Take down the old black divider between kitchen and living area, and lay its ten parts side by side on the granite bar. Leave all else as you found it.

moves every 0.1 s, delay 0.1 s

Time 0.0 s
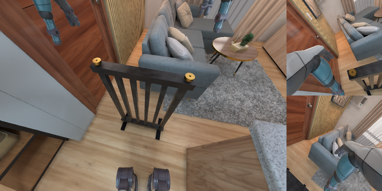C557 R558532351500600499503501600119t521486652i530630654m506630655e653525277 L429541351500600500497500400119t522514652i530370654m506370654e342541272 E502557

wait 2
R500501500 L500501500
Re501498498 Le500497498
hold
Re501494496 Le498493495
Re502493496 Le498492494
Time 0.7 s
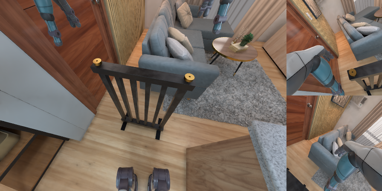C557 R558534352500600500503500600119t521486652i530630654m506630655e653525277 L429542351500600500497500400119t522514652i530370654m506370654e342541271 E502557

Re502491495 Le498489492
Re502492495 Le498490492
R500501500e502490494 L500501500e498488491
Re502490494 Le497488491
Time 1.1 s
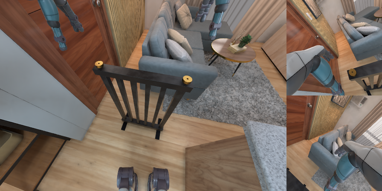C557 R558540353500600499503501600119t521486652i530630654m506630655e654528277 L430549353500600500497500400119t522514652i530370654m506370654e341543270 E502557

Re502489494 Le497486491
Re502489494 Le498486492
Re502488493 Le498485491
Re502486493 Le498484491
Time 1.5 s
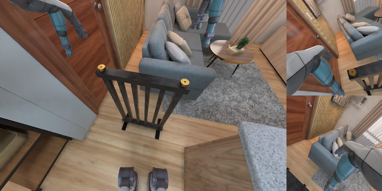C557 R558548355500600499503501600119t521486652i530630654m506630655e655530276 L430557355500600500497500400119t522514652i530370654m506370654e340544268 E502557

Re502486493 Le498483491
R500501500e502486493 L500501500e498483491
Re502486493 Le498483491
Re502485493 Le498483491
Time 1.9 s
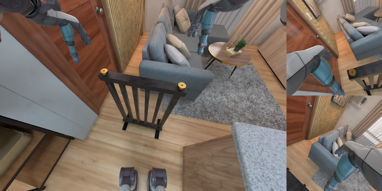C557 R558557357500600499503501600119t521486652i530630654m506630655e655534276 L430565357499600500497500400119t522514652i530370654m506370654e339547267 E502557

Re502485493 Le498482492
Re501486494 Le499483493
R500500500e501486494 Le499484493
Re501485494 Le499483493
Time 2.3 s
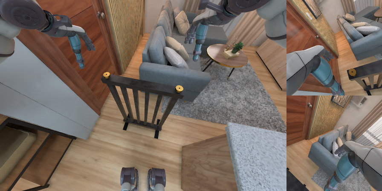C557 R558567360500600499503501600119t521486652i530630654m506630655e656537275 L430576359499600500497500400119t522514652i530370654m506370654e339549266 E502557

Re501486494 Le499483493
Re500485494 Le500483493
Re500483494 Le500481493
R500499500e500482494 L501499500e500481493
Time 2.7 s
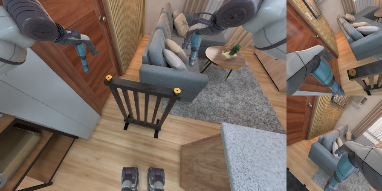C557 R558576362500600499503501600119t521486652i530630654m506630655e656541276 L430584362499600500497500400119t522514652i530370654m506370654e339552267 E502557

Re500482493 Le500482494
Re500485494 L500499500e500484494
Re499488496 Le500488495
R500499500e499491497 L500499500e500491496
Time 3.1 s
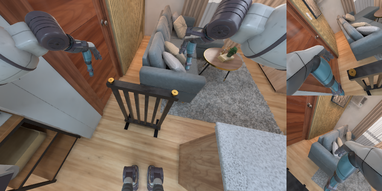C557 R558586366500600499503501600119t521486652i530630654m506630655e656544278 L430594366499600500497500400119t522514652i530370654m506370654e339555268 E502557

Re500492497 Le500492497
L500498500
R500499500e500496498 Le500496498
hold
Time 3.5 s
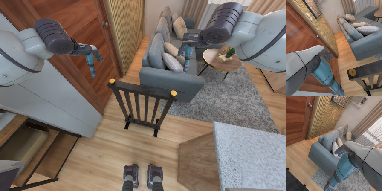C557 R559590368500600499503501600119t521486652i530630654m506630655e656545279 L430598368499600500497500400119t522514652i530370654m506370654e339556269 E502557

hold
hold
hold
R500498500
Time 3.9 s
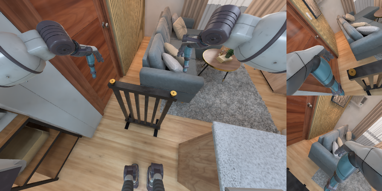C557 R559591369500600499503501600119t521486652i530630654m506630655e656546279 L430600368499600500497500400119t522514652i530370654m506370654e339557270 E502557

hold
B496500494
B486502481
B473504463
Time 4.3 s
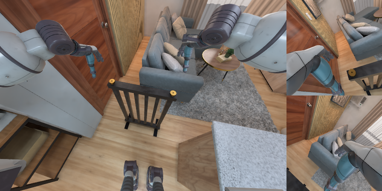C557 R559591369500600499503501600119t521486652i530630654m506630655e656546280 L430600368500600500497500400119t522514652i530370654m506370654e339557268 E502557

B462506447
B454507436
B450508431
B449508431
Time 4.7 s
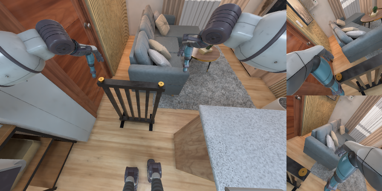C557 R558591369500600499503501600119t521486652i530630654m506630655e655546279 L430599369499600500497500400119t522514652i530370654m506370654e339557270 E502557

B454508437
B462506447
B472504461
B484502477
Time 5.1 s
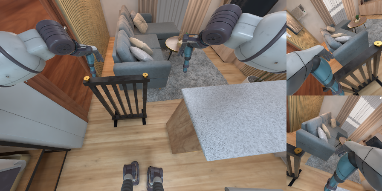C557 R559590369499600500503500600119t521486652i530630654m506630655e655546284 L430599369499600500497500400119t522514652i530370654m506370654e339557270 E502557

hold
hold
hold
hold
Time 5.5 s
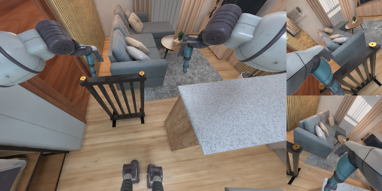C557 R559591369500600499503501600119t521486652i530630654m506630655e656546278 L430600368499600500497500400119t522514652i530370654m506370654e340557269 E502557

hold
hold
hold
hold
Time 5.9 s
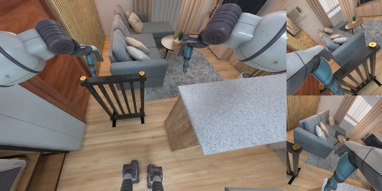C557 R559591369500600500503500600119t521486652i530630654m506630655e656546279 L430599369499600500497500400119t522514652i530370654m506370654e339557270 E502557

hold
hold
E502499
E518489
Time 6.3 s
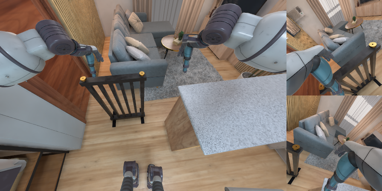C557 R559591369500600499503501600119t521486652i530630654m506630655e656546279 L430599369499600500497500400119t522514652i530370654m506370654e340557270 E502557

E544474
E567460
E571457
E553468
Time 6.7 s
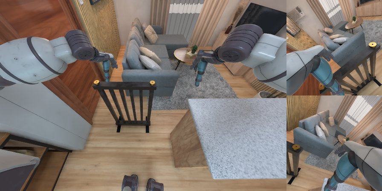C551 R582593355500600500521501598119t521486652i530630654m506630655e662548249 L455601377499600500479500402119t522514652i530370654m506370654e348559296 E512551

hold
hold
hold
hold
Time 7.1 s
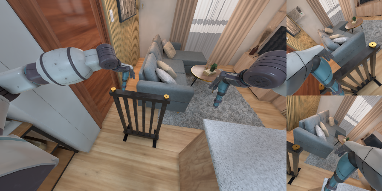C546 R598594341500600500534500594119t521486652i530630654m506630655e663549225 L476603381500600500466500406119t522514652i530370654m506370654e359560316 E520546

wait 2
R494501505500501500500t500501500i500499500m500499500 L496503508502509504500t500499500i500501500m500501500
R487502510500502500500t500504501i500496501m500495500 L493506516504518508500t500496501i500504501m500505500
R480506516500505500500t500508501i500492501m500492500 L491511518504524511500t500492501i500508501m500508500
R477511519500508500500t500510501i500490501m500489500 L492515515503528512500t500490501i500510501m500511500
